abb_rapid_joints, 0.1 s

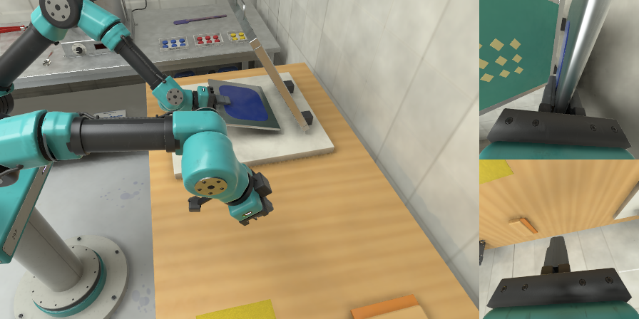R joints -1 49 46 -14 54 -7, 871 -345 247, 51 11 -85, -14 99 5, 0. L joints -9 49 92 31 -44 50, 820 191 108, 96 13 -25, -24 -3 -97, 15. Camera 798 -706 784, 5 68 -73, 100 -8 0
T_ROB_R: MoveAbsJ [-0.7,49.1,46.4,-13.7,54.2,-6.9], vmax, fine, tool0;
T_ROB_R: g_MoveTo 0.0;
T_ROB_L: MoveAbsJ [-9.4,49.1,91.7,31.3,-43.8,50.2], vmax, fine, tool0;
T_ROB_L: g_MoveTo 14.8;

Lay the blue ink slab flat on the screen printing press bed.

T_ROB_R: MoveAbsJ [-0.7,49.1,46.5,-13.7,54.2,-6.8], vmax, fine, tool0;
T_ROB_R: g_MoveTo 0.3;
T_ROB_L: MoveAbsJ [-8.7,49.5,93.1,27.7,-47.1,52.7], vmax, fine, tool0;
T_ROB_L: g_MoveTo 0.0;
